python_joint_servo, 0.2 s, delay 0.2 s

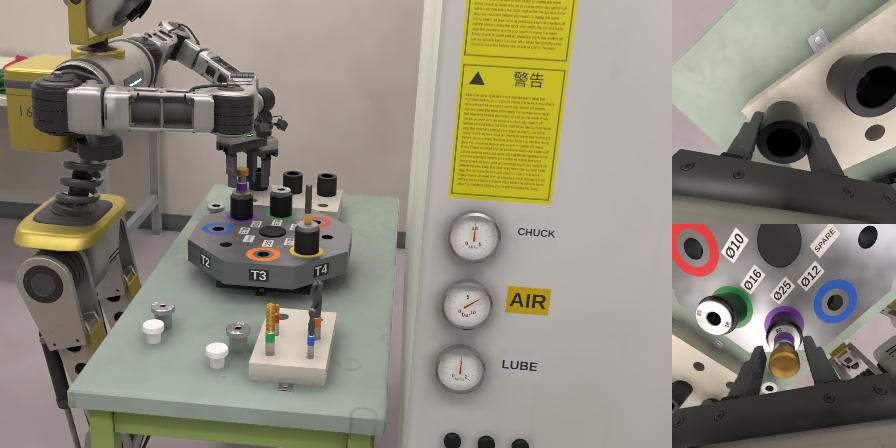R joints 89 -10 -93 91 -91 87 -44, 303 136 172, 0 0 -100, -56 -83 0, 46. L joints 75 97 -102 116 -101 66 -116, 284 445 73, 0 0 -100, 68 -73 0, 50. Torso joints 470. Base. Camera 668 -1637 767, -8 93 -36, 99 10 5
right.servo_j([1.546, -0.178, -1.626, 1.588, -1.594, 1.522, -0.775])
right.gripper.move(0.046)
left.servo_j([1.314, 1.689, -1.777, 2.021, -1.754, 1.147, -2.026])
left.gripper.move(0.050)
torso.move(0.470)
base.move(0.000, 0.000, 0.000)

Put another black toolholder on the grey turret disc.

right.servo_j([1.565, -0.174, -1.604, 1.597, -1.576, 1.539, -0.771])
left.servo_j([1.389, 1.761, -1.604, 2.125, -1.655, 1.373, -2.022])
left.gripper.move(0.040)
